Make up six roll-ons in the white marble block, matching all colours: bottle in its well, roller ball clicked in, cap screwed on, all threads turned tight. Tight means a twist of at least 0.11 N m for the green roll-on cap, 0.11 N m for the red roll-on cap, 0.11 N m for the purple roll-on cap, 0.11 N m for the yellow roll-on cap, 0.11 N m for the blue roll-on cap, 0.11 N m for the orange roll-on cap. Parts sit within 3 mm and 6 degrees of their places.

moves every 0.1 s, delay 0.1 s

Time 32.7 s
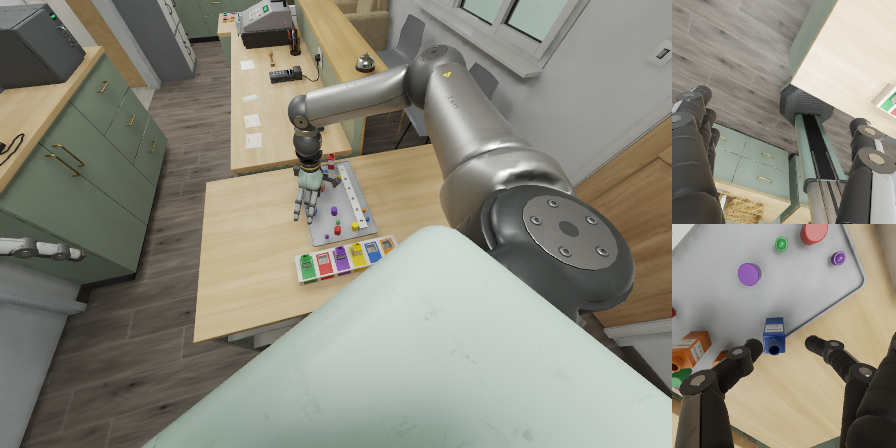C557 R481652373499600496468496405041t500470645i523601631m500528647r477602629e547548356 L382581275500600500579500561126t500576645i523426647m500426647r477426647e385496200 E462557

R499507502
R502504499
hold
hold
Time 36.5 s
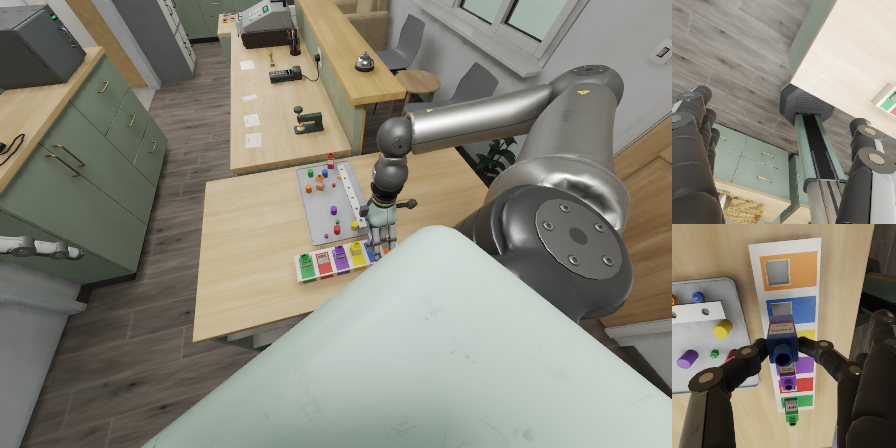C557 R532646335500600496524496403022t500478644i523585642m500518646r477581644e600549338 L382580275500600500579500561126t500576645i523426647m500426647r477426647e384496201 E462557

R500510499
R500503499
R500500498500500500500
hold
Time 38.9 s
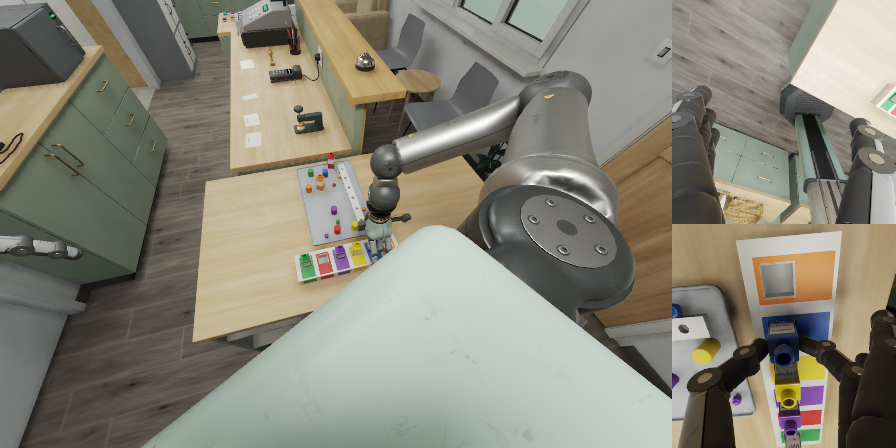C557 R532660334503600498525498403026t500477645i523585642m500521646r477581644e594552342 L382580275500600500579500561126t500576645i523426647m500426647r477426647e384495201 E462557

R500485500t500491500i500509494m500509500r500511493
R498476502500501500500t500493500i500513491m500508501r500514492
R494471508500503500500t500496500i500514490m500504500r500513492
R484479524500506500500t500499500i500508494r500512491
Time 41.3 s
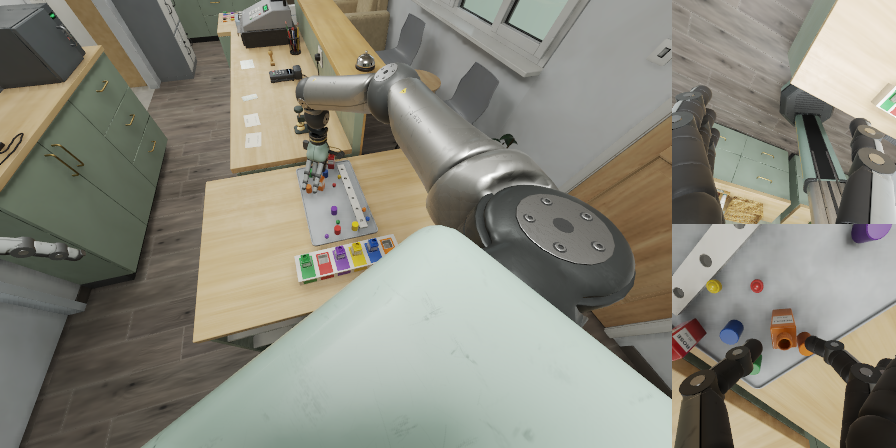C557 R486656407498600497465496406041t500470645i523602629m500528646r477598634e531555354 L382580275500600500579500561126t500576645i523426647m500426647r477426647e384496200 E462557

R499513498
R499514498
R500511498
R501506498
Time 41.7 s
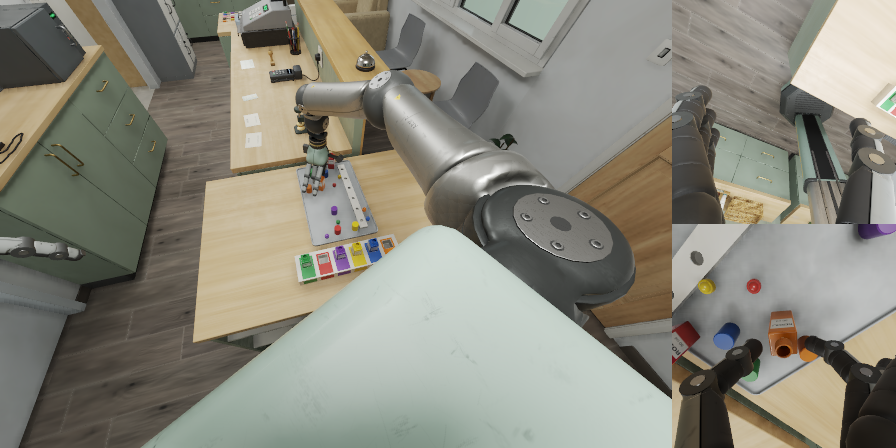C557 R485660407498600497465496406041t500470645i523602629m500528646r477597634e528558354 L382580275500600500579500561126t500576645i523426647m500426647r477426647e384496200 E462557

Rr500504497
hold
hold
Rr500504496
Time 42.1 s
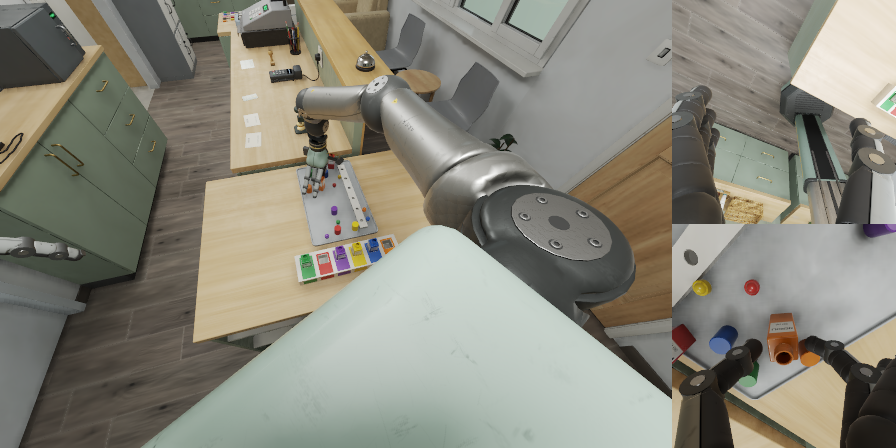C557 R485662407498600497465496406041t500470645i523602629m500528646r477598633e528559353 L383580275500600500579500561126t500576645i523426647m500426647r477426647e384496200 E462557

hold
R502499498r500504497
hold
hold
hold
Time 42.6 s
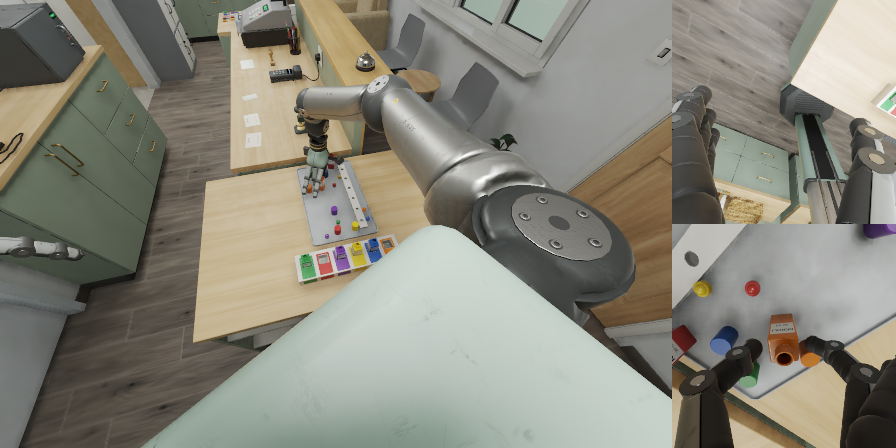C557 R486662407498600497465496406041t500470645i523602629m500528646r477601631e528559353 L382580275500600500579500561126t500576645i523426647m500426647r477426647e384496200 E462557

R500500498t500503500m500497500
Rt500505500m500496500
R501500498
Rt500505500m500496500
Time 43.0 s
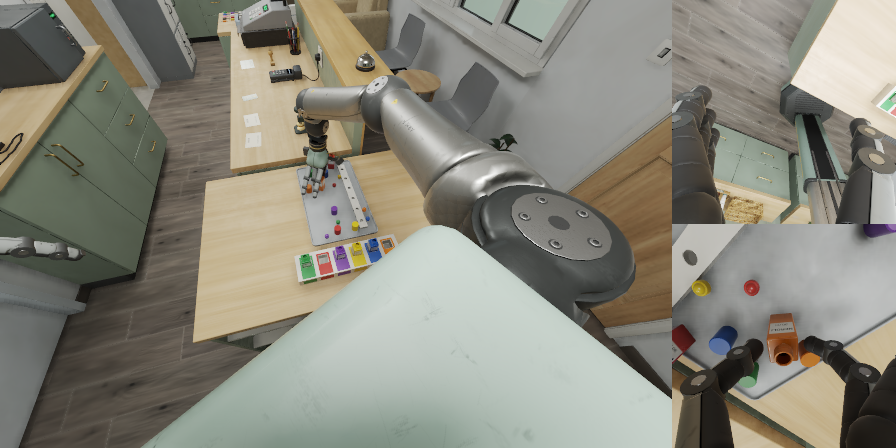C557 R485662406498600497465496406037t500471645i523602629m500526646r477603629e528559353 L382580275500600500579500561126t500576645i523426647m500426647r477426647e384496200 E462557

Rt500505500m500496500
Rt500505500
Rt500505500m500496500
Rt500505500m500496500
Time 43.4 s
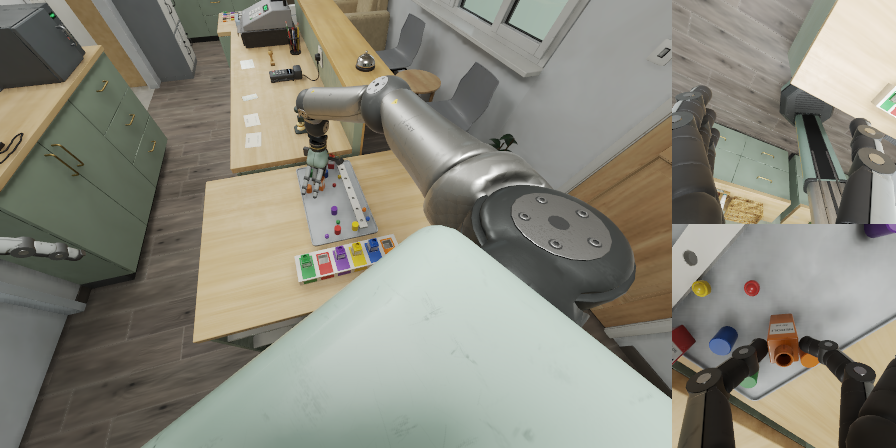C557 R486662407498600497465496406028t500477645i523602629m500522646r477603629e528559353 L382580275500600500579500561126t500576645i523426647m500426647r477426647e384496200 E462557

R502494497t500501500m500501500
R504489495500499500500t500505498i500498502m500492497r500497502
R511486487500497500500t500511496i500496504m500482494r500494505
R519484476500495500500t500515494i500494505m500475490r500494505
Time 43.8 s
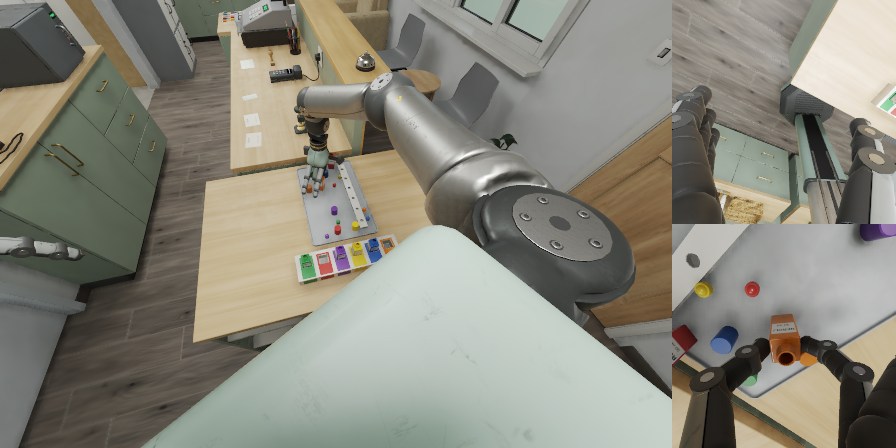C557 R486660406499600497466496406026t500478645i523602629m500522646r477603629e531557354 L383580275500600500579500561126t500576645i523426647m500426647r477426647e385496200 E462557

R530483465499492500500i500494505m500477491r500494505
R537483457499490500500t500516494i500494505m500477491r500494505
R540485453499489500500i500494505r500493505
R539486452499488500500i500493505r500493504
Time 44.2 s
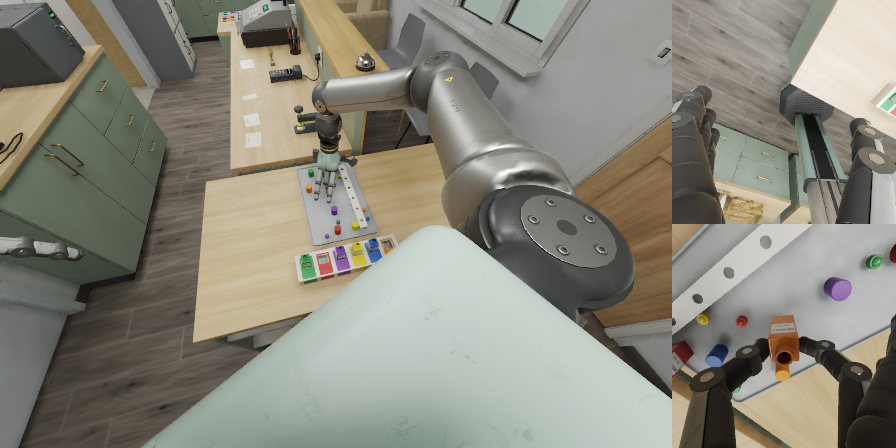C557 R498654392499600497476497403022t500479644i523596635m500519646r477596635e554550355 L383580275500600500579500561126t500576645i523426647m500426647r477426647e384496200 E462557

R538487453499488500500r500493504
R539488453499488500500r500493504
R539489452499488500500i500495503r500493504
R539490452499489500500
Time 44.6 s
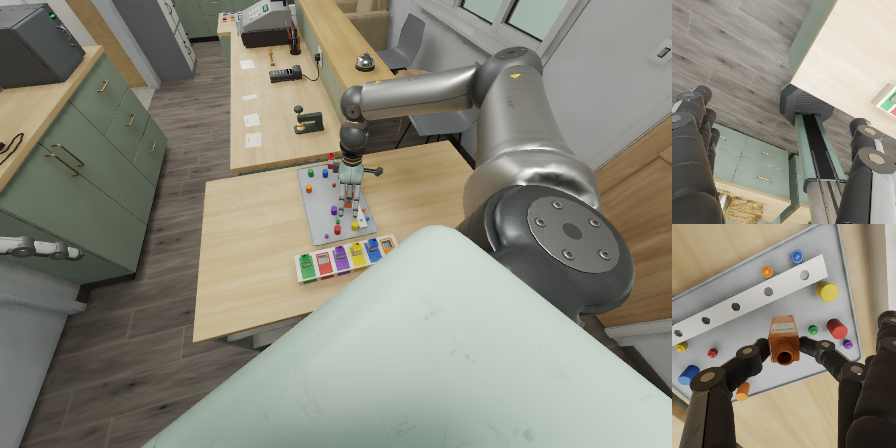C557 R516648373500600497494497400022t500480644i523589640m500519646r477587640e579548349 L382580275500600500579500561126t500576645i523426647m500426647r477426647e384496200 E462557

R539490453499489500500i500495503r500494503
R539491453499488500500i500496502r500494503
R539494453499488500500
R538499455500489500500
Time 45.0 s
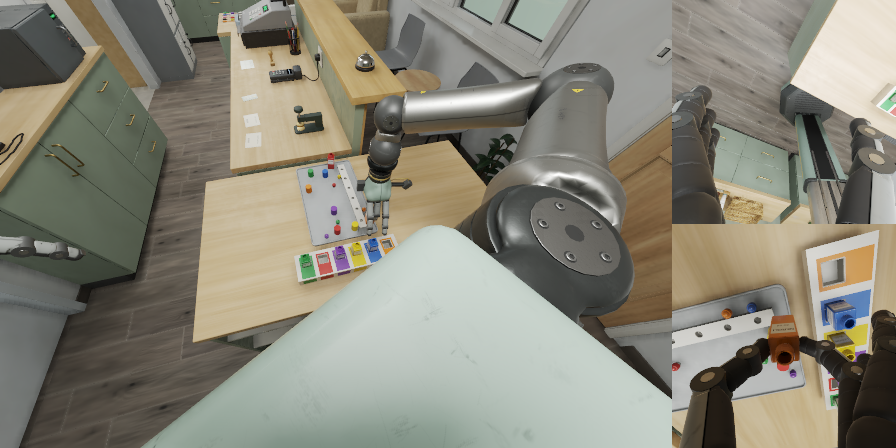C557 R533644353500600497512497401022t500480644i523584642m500519646r477581644e600549337 L382580275500600500579500561126t500576645i523426647m500426647r477426647e384496201 E462557

R528508466500492500500i500497501
R517515479499495499500
R507514490
R501509497i500497501
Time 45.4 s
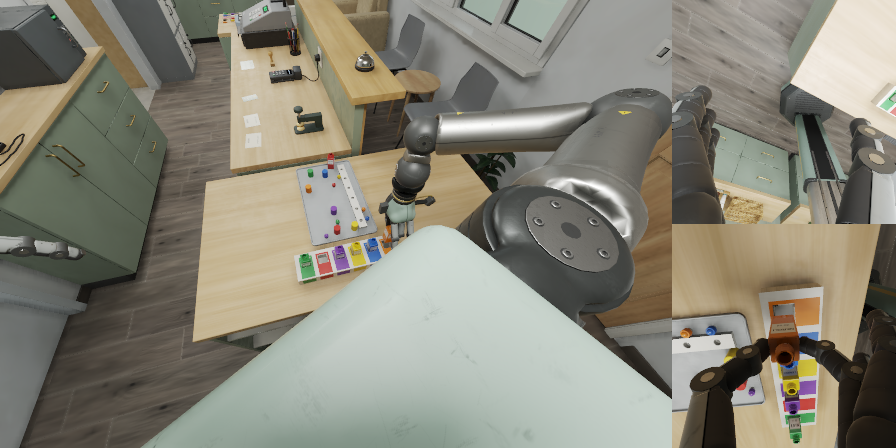C557 R545647339501600497525497403022t500480644i523581644m500519646r477578645e612552326 L382580275500600500579500561126t500576645i523426647m500426647r477426647e383496202 E462557

R500504500
hold
hold
hold
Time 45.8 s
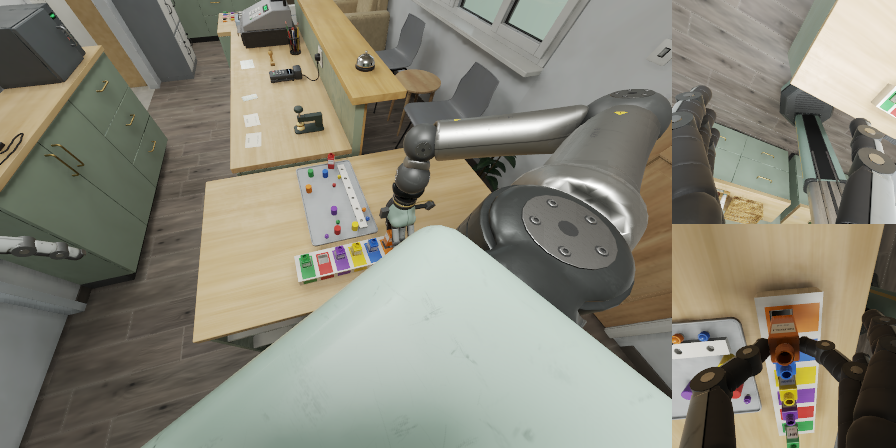C557 R546650338501600496525496403022t500480644i523578645m500519646r477578645e612552326 L382580275500600500579500561126t500576645i523426647m500426647r477426647e384496201 E462557

hold
R499499499
R498501499501500499500
R498504499503499498500
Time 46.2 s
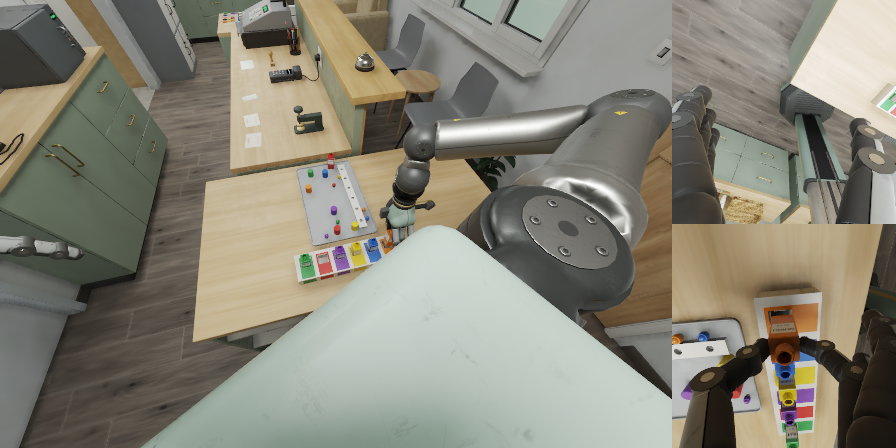C557 R546650338501600496525496403022t500480644i523578645m500519646r477578645e612552326 L382580275500600500579500561126t500576645i523426647m500426647r477426647e384496201 E462557

R498507499503499498500
R499509499
R500511499
R501513499
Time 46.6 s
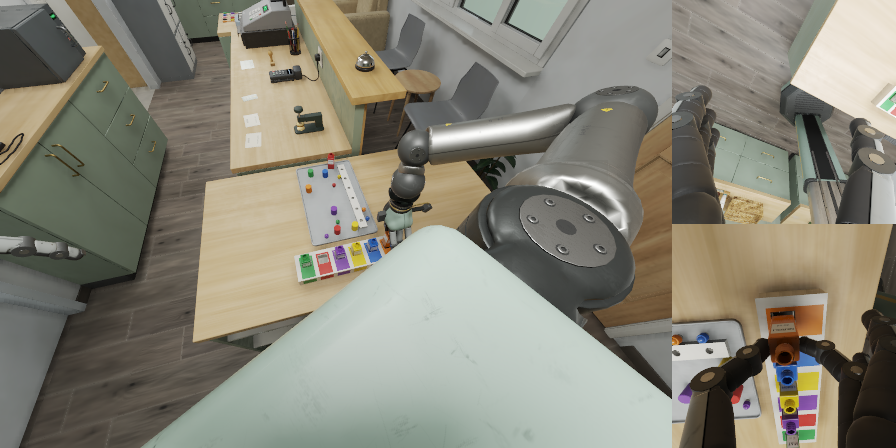C557 R545653338503600499526498403022t500480644i523578645m500519646r477578645e609552329 L382580275500600500579500561126t500576645i523426647m500426647r477426647e384496201 E462557

R500512499
R500510499
R500506499
R500502498
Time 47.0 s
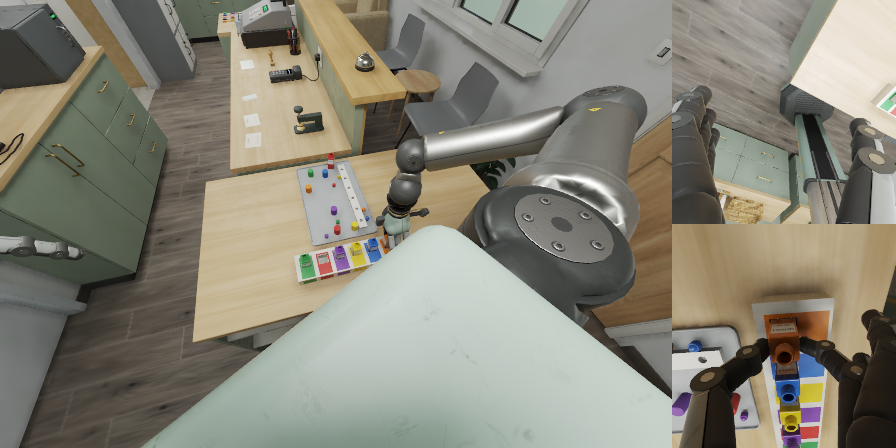C557 R545659338504600499526498403022t500480644i523578645m500519646r477578645e608553331 L382580275500600500579500561126t500576645i523426647m500426647r477426647e384496201 E462557

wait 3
Rt500508497m500488496
R500499499t500501500m500499500
Rt500499500m500501500
hold
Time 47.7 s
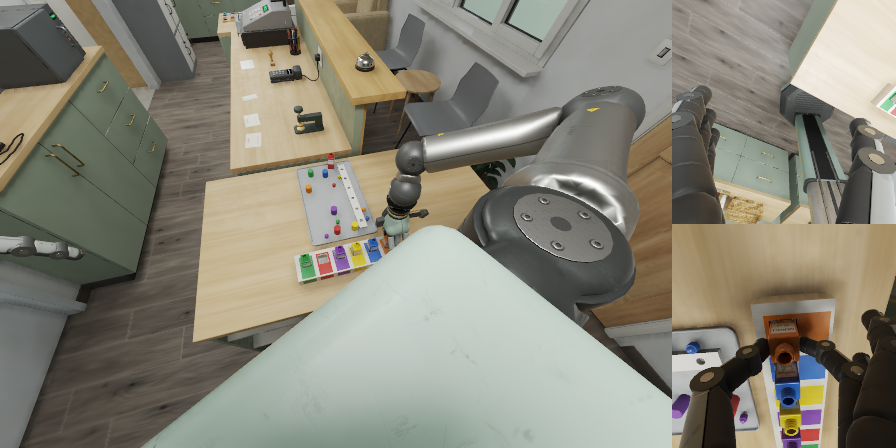C557 R545660338503600499526498403024t500479645i523578645m500521646r477578645e608553331 L382580275500600500579500561126t500576645i523426647m500426647r477426647e384496201 E462557

hold
R500498499
R500493499
R500486499500501499500
R497477500500503500500m500498500
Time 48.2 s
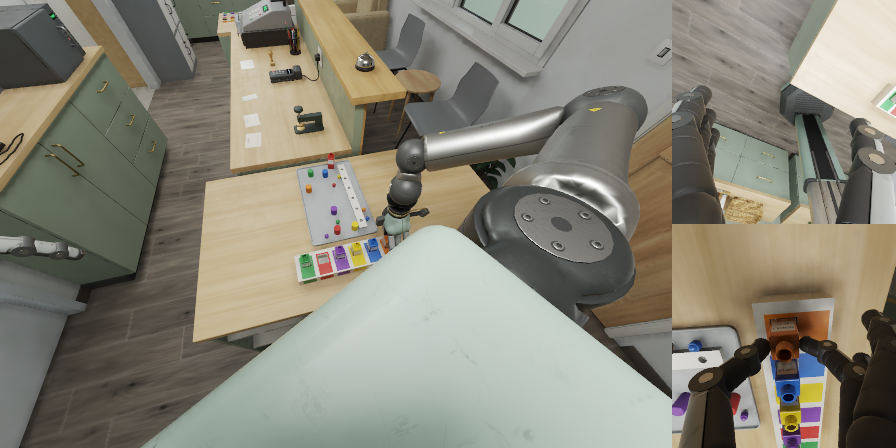C557 R545658338504600499525498403026t500478645i523578645m500522646r477578645e608553330 L382580275500600500579500561126t500576645i523426647m500426647r477426647e384496201 E462557

R491472504500508500500
R477477513500523500500t500499500i500511494m500499500r500511494
R463486522499537500500i500517491m500501500r500514492e467492530 Le500500501
R456498526499543501500i500515491r500514492
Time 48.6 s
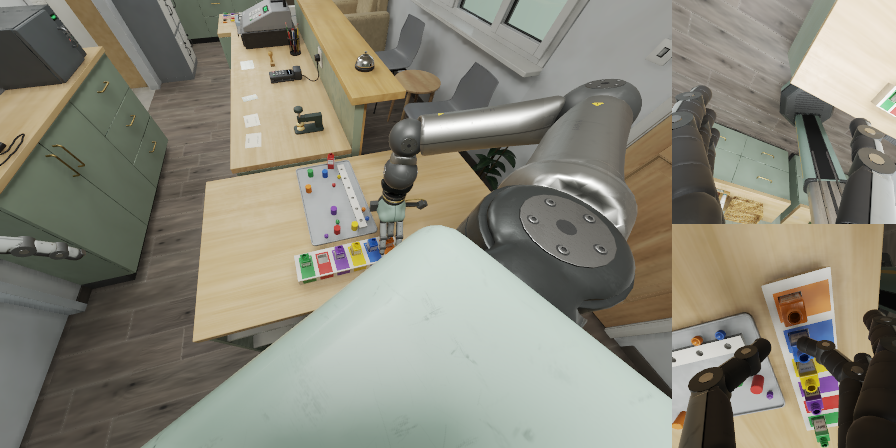C557 R538648342503600498500498400025t500478645i523582643m500520646r477582643e605551333 L382580275500600500579500561126t500576645i523426647m500426647r477426647e383496202 E462557

R454506528500546501500i500513491r500513492
R456511526499546501500i500509493r500510493
R457513525500545502500i500508493r500509493
R460518523501543502500i500505496r500506495e461507518
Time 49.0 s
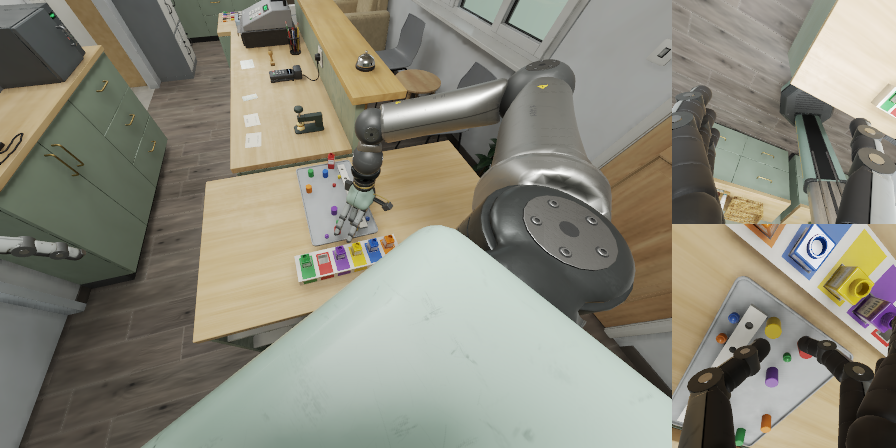C557 R518651354499600496437496422026t500477645i523599632m500521646r477597634e588550345 L382580275500600500579500561126t500576645i523426647m500426647r477426647e384496201 E462557

R463523522501539501500e460508516
R475525515501526501500
R488524507501513501500
R497517502501505501500
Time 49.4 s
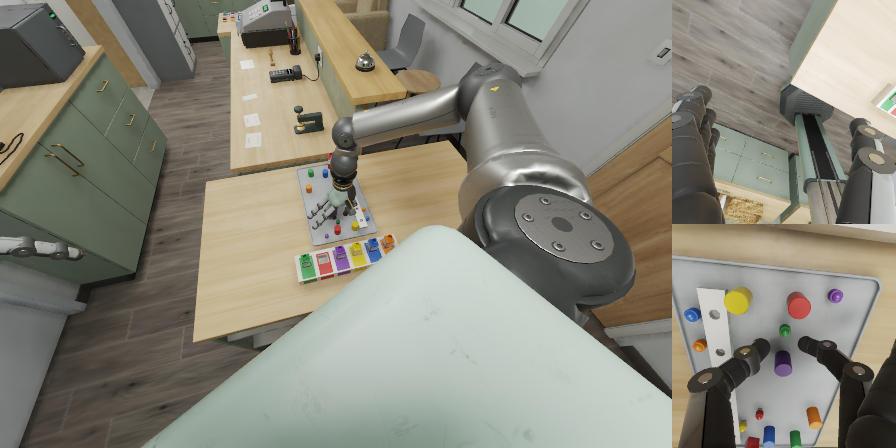C557 R505662362496600497408495461026t500477645i523603629m500521646r477602629e573554352 L382580275500600500579500561126t500576645i523426647m500426647r477426647e384496200 E462557

R501509499
hold
hold
hold
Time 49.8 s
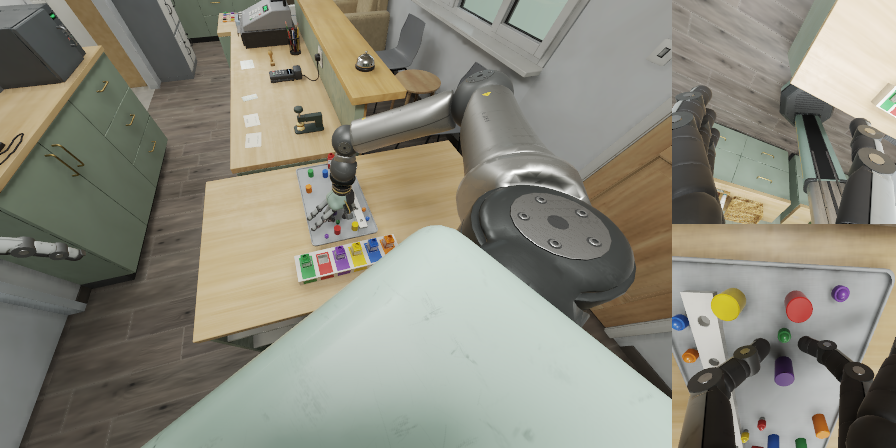C557 R504666363495600498407495463026t500477645i523602629m500521646r477602629e571556352 L382580275500600500579500561126t500576645i523426647m500426647r477426647e384496201 E462557

hold
hold
R500499499
R500499499
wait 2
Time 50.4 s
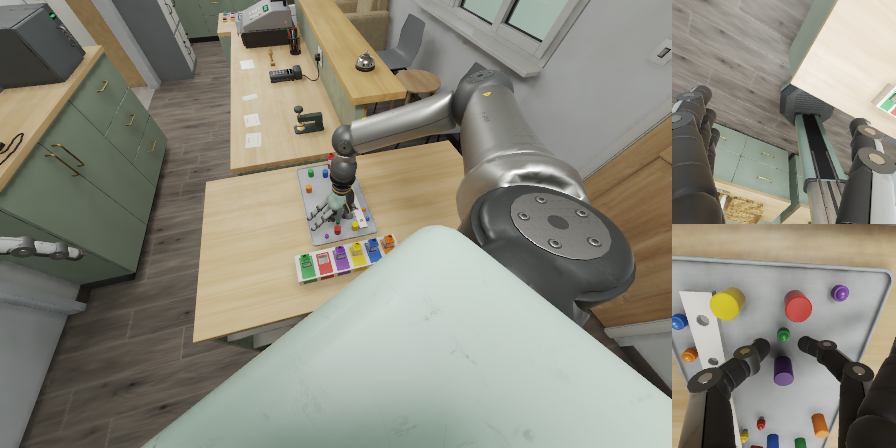C557 R504666363495600498407495463026t500477645i523602629m500521646r477602629e571556352 L382580275500600500579500561126t500576645i523426647m500426647r477426647e384496201 E462557

R499503501
R497507502
R498510501
R500511500
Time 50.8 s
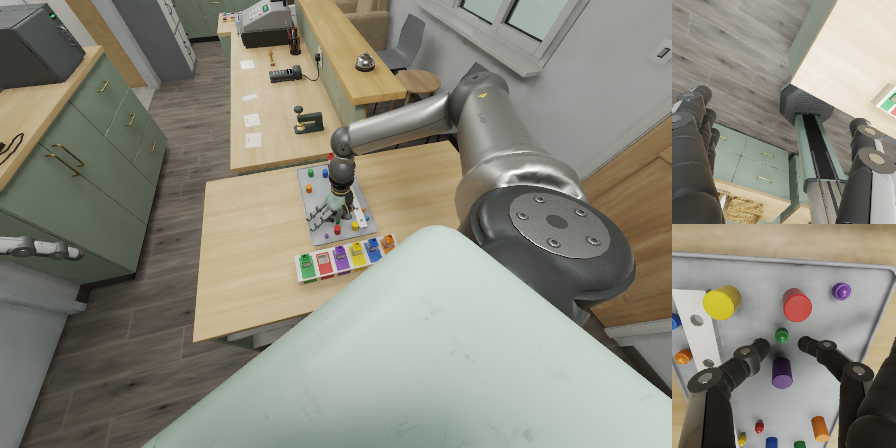C557 R503668363495600498407495463026t500477645i523602629m500521646r477602629e570557352 L382580275500600500579500561126t500576645i523426647m500426647r477426647e384496201 E462557

R501509499
R501506499
R500503499
hold
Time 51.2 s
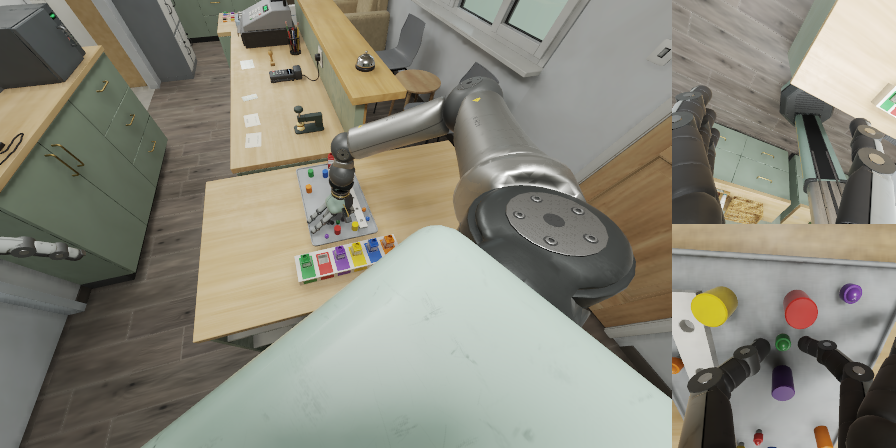C557 R503672364495600498407495463026t500477645i523602629m500521646r477602629e569559352 L382580275500600500579500561126t500576645i523426647m500426647r477426647e384496201 E462557

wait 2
R501499499t500503500m500497500
R502500498t500504500m500496500
Rt500504500
Rt500504500m500496500
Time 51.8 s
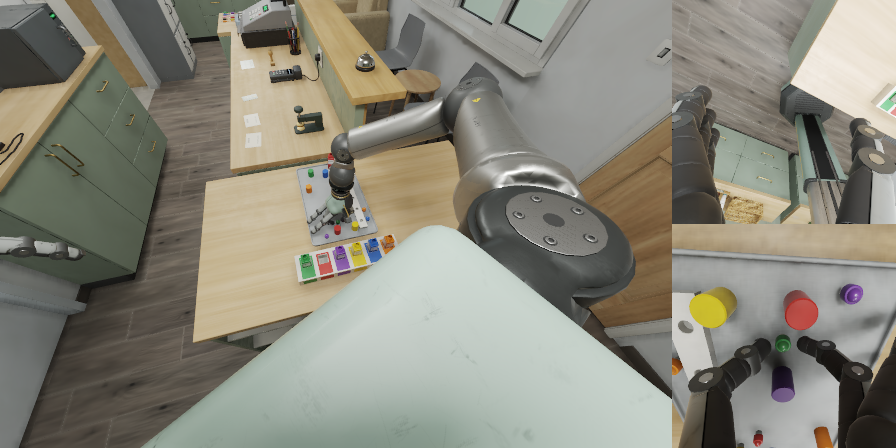C557 R503672363495600498407495463023t500479645i523602629m500520646r477602629e569560352 L382580275500600500579500561126t500576645i523426647m500426647r477426647e384496201 E462557

Rt500504500m500496500
Rt500504500m500496500
Rt500504500m500496500
R500498499t500504500m500496500
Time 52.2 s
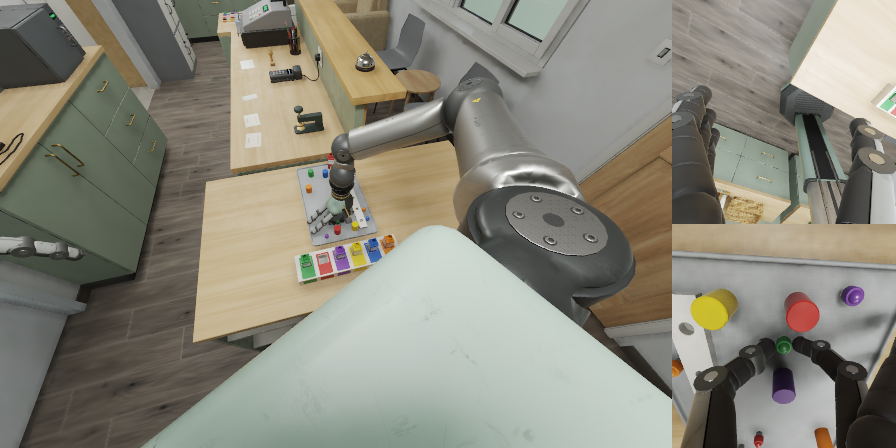C557 R503672363495600498407495463015t500483645i523602629m500515646r477602629e569560352 L382580275500600500579500561126t500576645i523426647m500426647r477426647e384496201 E462557

R500495499t500505498m500492497
R500489499t500517492i500497503m500473486r500496503
R500480498500499500500t500527484i500494505m500459472r500494505
R497472494500497500500t500530482i500494505m500457468r500494505
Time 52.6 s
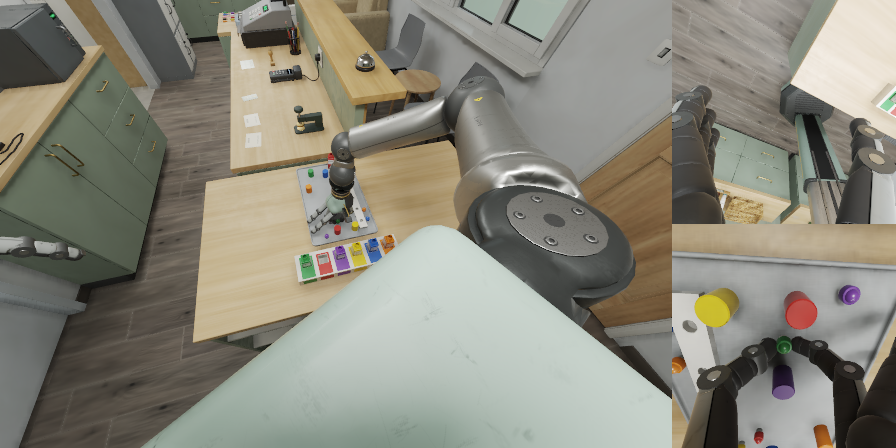C557 R503670363495600498407495463010t500485644i523602630m500513646r477602630e570559352 L382580275500600500579500561126t500576645i523426647m500426647r477426647e384496201 E462557

R491467482500490500500t500530482i500494505m500457468r500494505
R484467471500483500500i500494505r500494505e489486504
R479472463500478500500i500494505r500493505e480487506
R476479458500475500500i500494504m500456468r500493505e476492506
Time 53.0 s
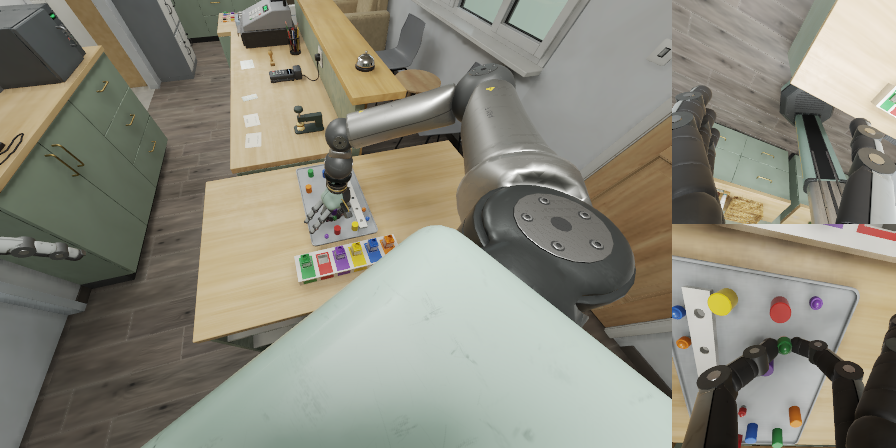C557 R499657356495600498414494449008t500487643i523595635m500513646r477595636e570553353 L382580275500600500579500561126t500576645i523426647m500426647r477426647e384496201 E462557

R475484456500474500500e468494507
R475487455499473500500i500498501r500495503
R475489455499473499500
R475490456500473500500
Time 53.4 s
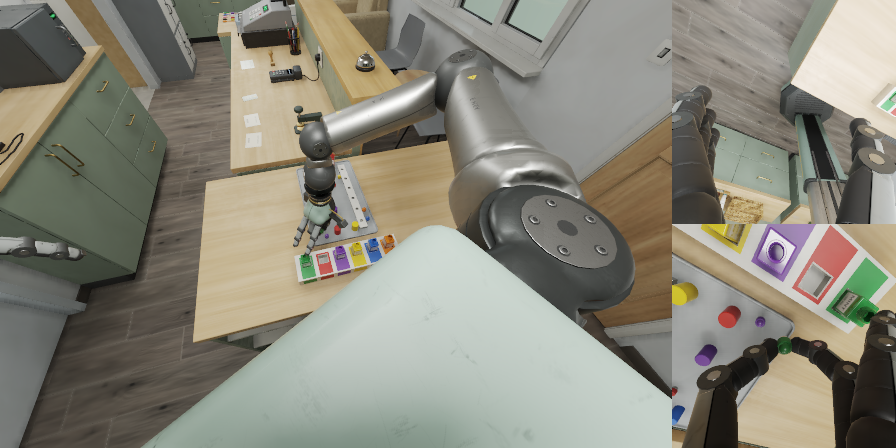C557 R489649337497600496441495420008t500487643i523586642m500512646r477588640e558550355 L382580275500600500579500561126t500576645i523426647m500426647r477426647e384496201 E462557

R480494463500478500500r500497501
R486498473499484500500
R493501485499491500500r500497502
R498503494r500495502
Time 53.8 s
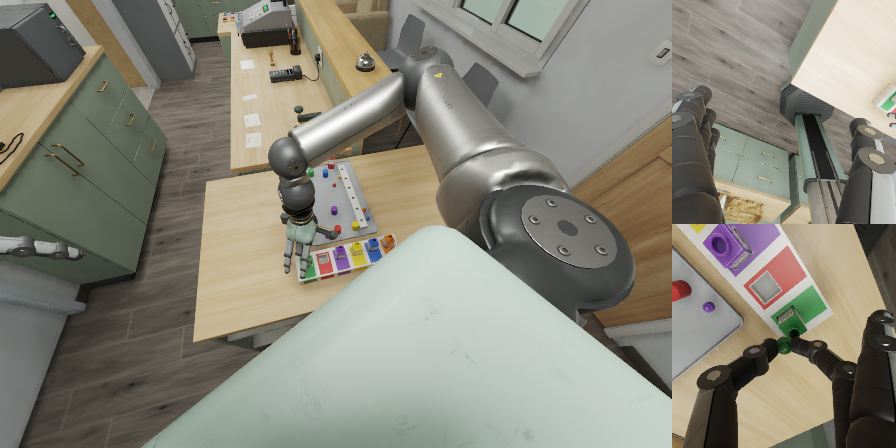C557 R480647322499600495471495405008t500487643i523584643m500512646r477584643e542549356 L382580275500600500579500561126t500576645i523426647m500426647r477426647e385496201 E462557

R500503498500499501500
R501501500r500498501
Rr500498501
hold
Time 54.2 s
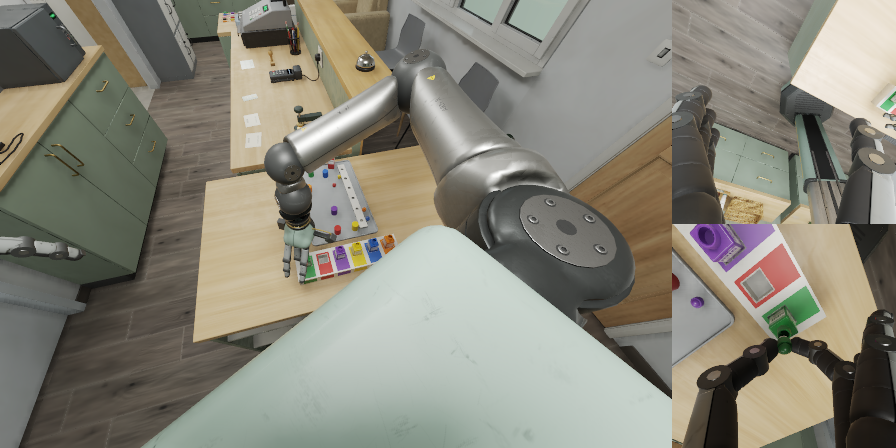C557 R479648320498600495474495404008t500487643i523584643m500512646r477579645e541550356 L382580275500600500579500561126t500576645i523426647m500426647r477426647e384496201 E462557

hold
R499504499e494498500
R498508498e491502499
R499509498
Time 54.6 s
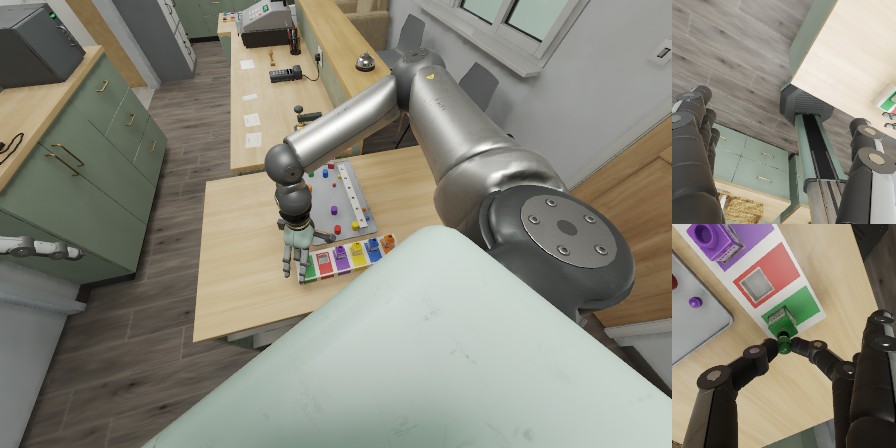C557 R478649320498600495474495404008t500487643i523584643m500512646r477578645e540550356 L382580275500600500579500561126t500576645i523426647m500426647r477426647e384496201 E462557

R500508499
R501508499
R502508499
R502509500
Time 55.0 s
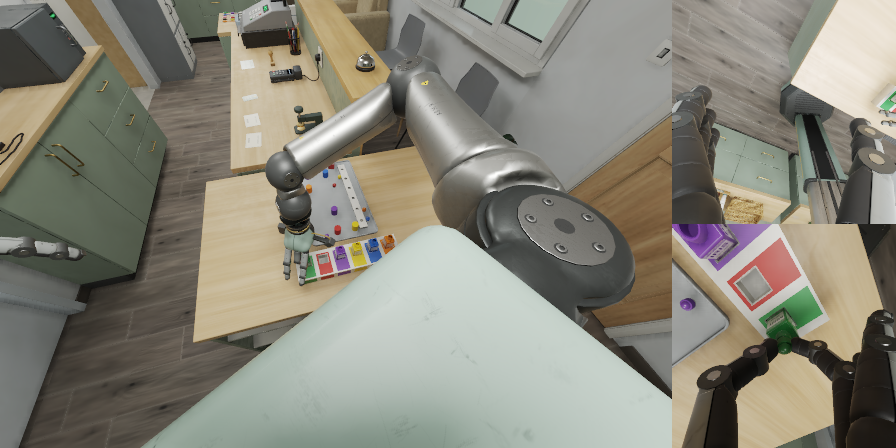C557 R478653320498600495474494404008t500487643i523584643m500512646r477578645e539552356 L382580275500600500579500561126t500576645i523426647m500426647r477426647e384496201 E462557

R502509499
R502509499
hold
hold
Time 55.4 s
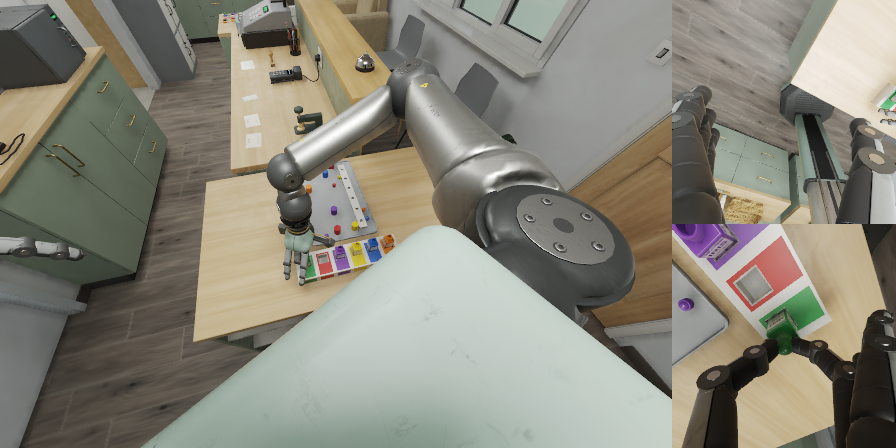C557 R478654320498600495474495404008t500487643i523584643m500513645r477578645e539553356 L382580275500600500579500561126t500576645i523426647m500426647r477426647e384496201 E462557

R502504499t500515493i500502499m500475488
R502500499t500499500i500501500m500499500
R502499499m500500501
R501498499m500500499
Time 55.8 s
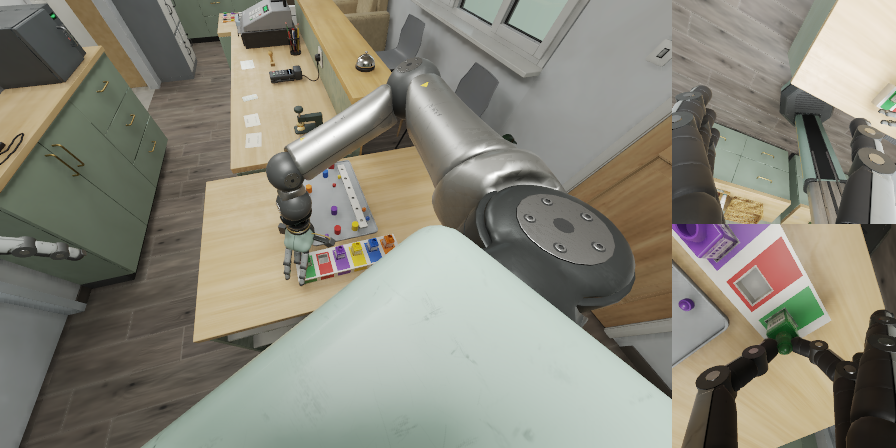C557 R478654320498600495474494404011t500486643i523585643m500514646r477578645e539553356 L382580275500600500579500561126t500576645i523426647m500426647r477426647e384496201 E462557

Rt500500499m500500499
R501497498t500499500m500500499r500502499
R502492499t500497500i500503498m500503500r500504498
R502485501t500496500m500503500
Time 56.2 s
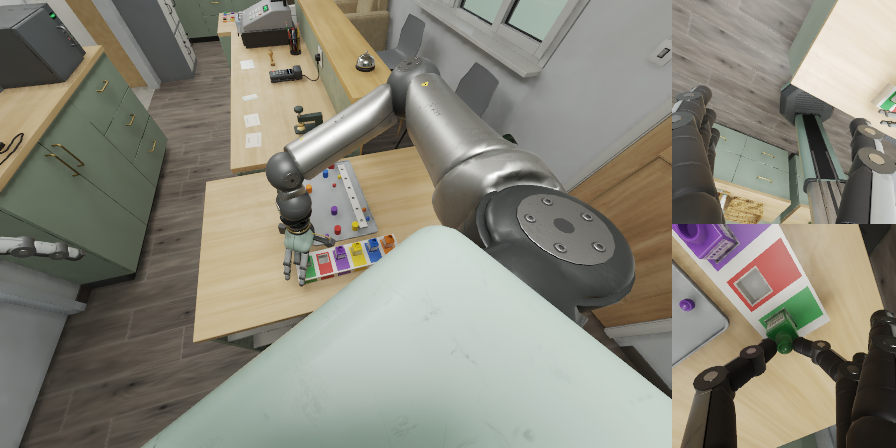C557 R478653320498600495474494404014t500484643i523585643m500516646r477578645e539553356 L382580275500600500579500561126t500576645i523426647m500426647r477426647e384496201 E462557

R506477506500499500500t500497500i500502499
R514473514500497500500t500498501i500507495r500510494e518474500
R526482528500494500500t500498501i500510492m500501501r500514492e531474499
R537496540500491500500t500498501i500507495m500501501r500513491e547487498
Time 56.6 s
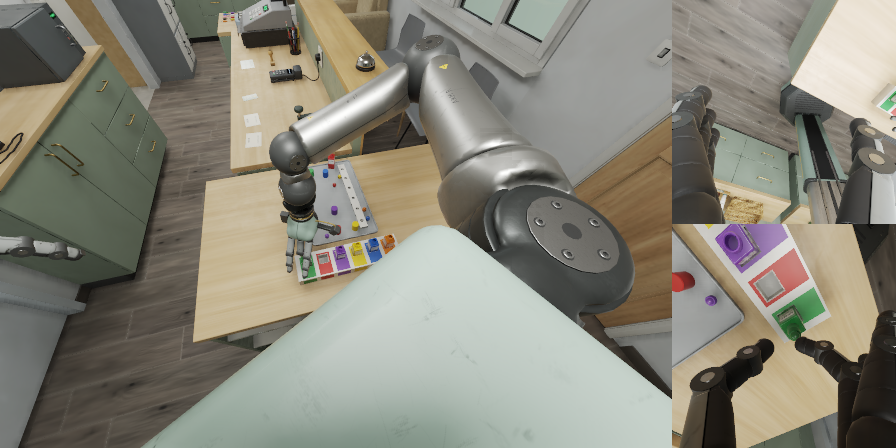C557 R482643325498600495477495403020t500481644i523590640m500518646r477585642e544545356 L382580275500600500579500561126t500576645i523426647m500426647r477426647e385496201 E462557

R542507545500489500500t500498501i500512490m500501501r500513491
R543513546500489500500r500506495
R541515545500489500500i500507494
R540516544500489500500i500507494r500504497
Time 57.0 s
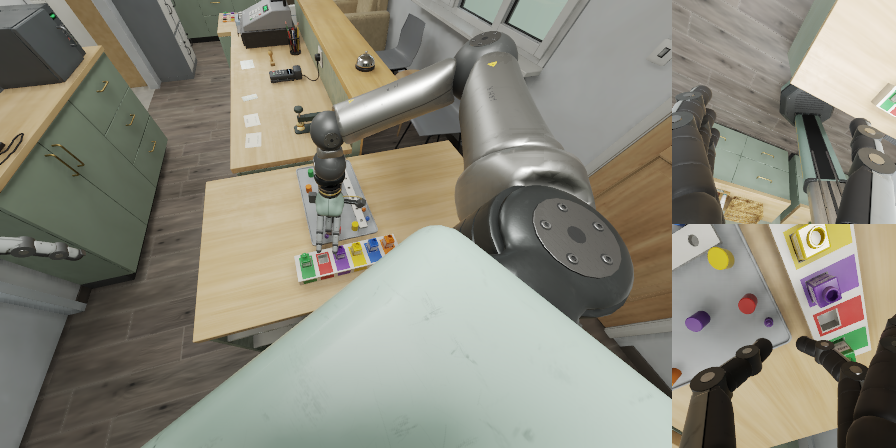C557 R500647345499600494493494400023t500479645i523597634m500519647r477597634e565544354 L382580275500600500579500561126t500576645i523426647m500426647r477426647e384496200 E462557

R540517544501490500500r500504496
R540518544501490500500i500504496
R540520543501489500500r500503497
R538521541501490500500
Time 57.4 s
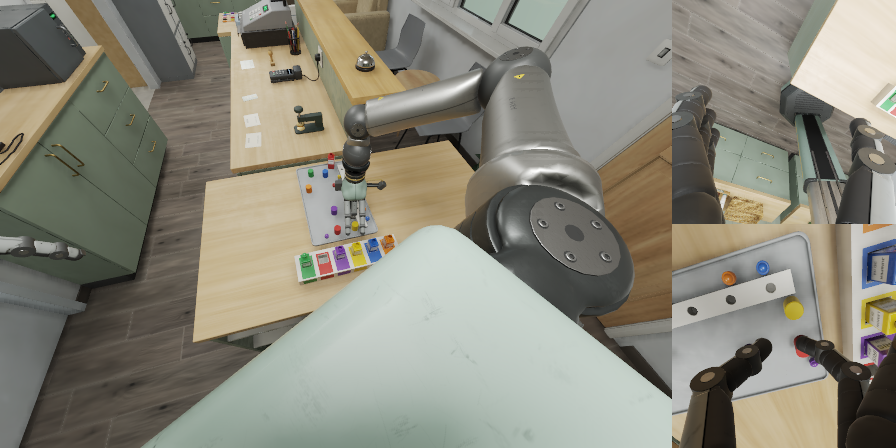C557 R517655365500600494508494401023t500479645i523602630m500519647r477600631e579547350 L382580275500600500579500561126t500576645i523426647m500426647r477426647e384496201 E462557

R530520532501492499500
R519518521501495500500
R509514510501497500500
R503508501
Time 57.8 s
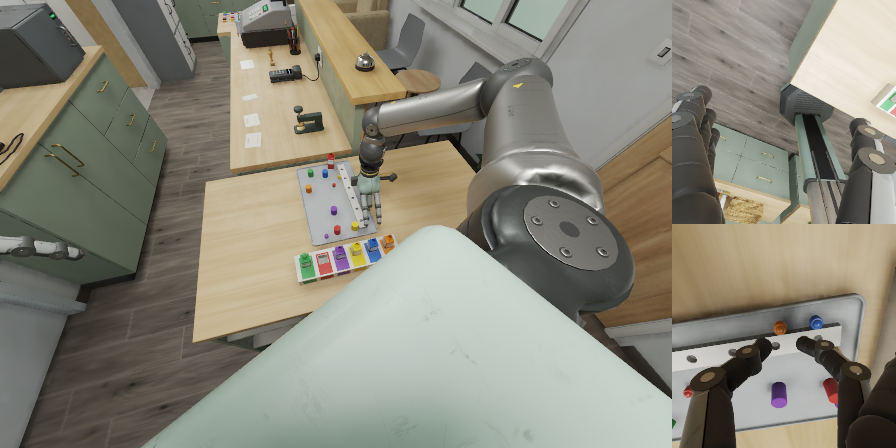C557 R529664378501600494519494402023t500479645i523602629m500519647r477602630e582551348 L382580275500600500579500561126t500576645i523426647m500426647r477426647e384496200 E462557

R500503498
hold
hold
R500499499
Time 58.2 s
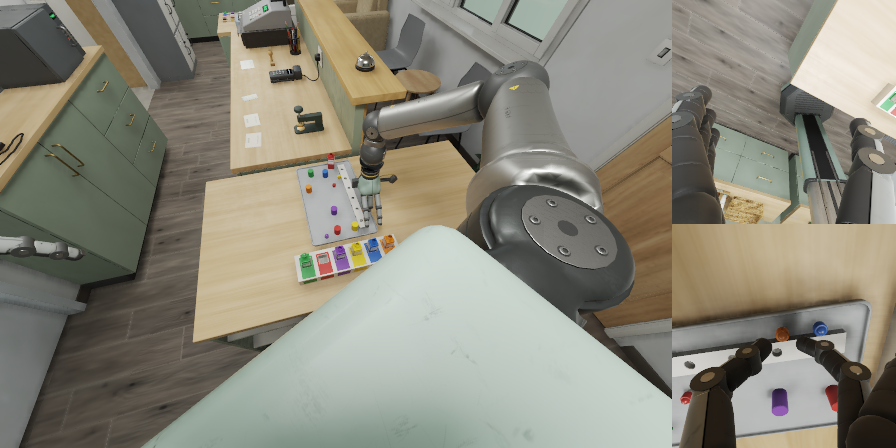C557 R529666378501600495519495402023t500479645i523602629m500519647r477602629e581552349 L382580275500600500579500561126t500576645i523426647m500426647r477426647e384496201 E462557

R500500499
R499505499e492500504
R498511499
R498512499
R500510498
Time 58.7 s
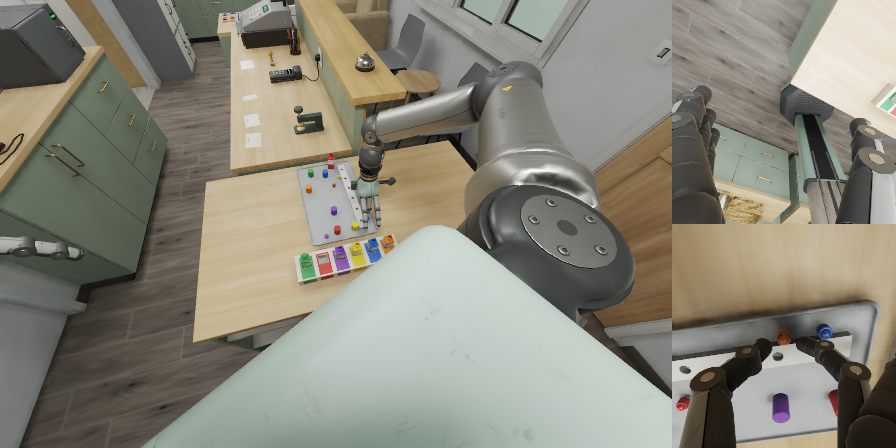C557 R529669378501600495519495402023t500479645i523602629m500519647r477602629e579552350 L382580275500600500579500561126t500576645i523426647m500426647r477426647e384496201 E462557

R501505499
R501501499
hold
hold
R500500499t500503500m500496500
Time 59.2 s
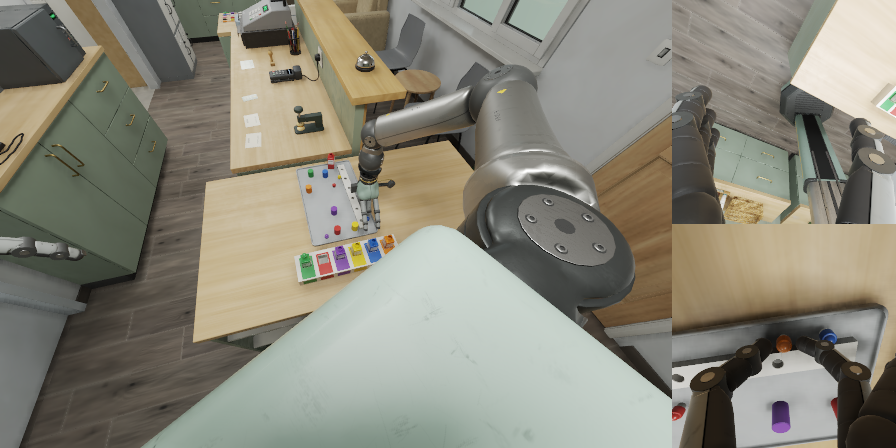C557 R529672378501600495519495402023t500479645i523602629m500519647r477602629e578553350 L382580275500600500579500561126t500576645i523426647m500426647r477426647e384496201 E462557

Rt500505500m500495500
R500500498m500495500
Rt500505500m500495500
Rt500505500m500495500
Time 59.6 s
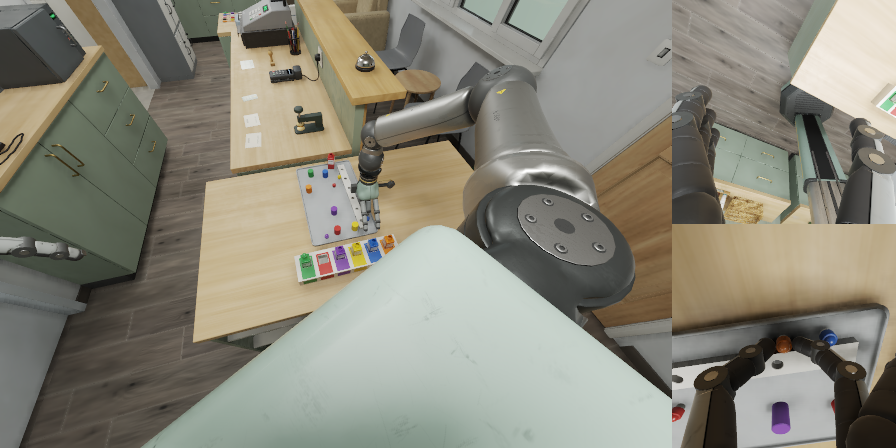C557 R529672378501600495519495402015t500483645i523602629m500515647r477602629e578554350 L382580275500600500579500561126t500576645i523426647m500426647r477426647e384496201 E462557

R500498499t500501500m500499500
R500494499t500512495i500498502m500481491r500498502
R500487498t500523488i500496504m500464478r500495504
R501477496t500531481i500494505m500455466r500494505
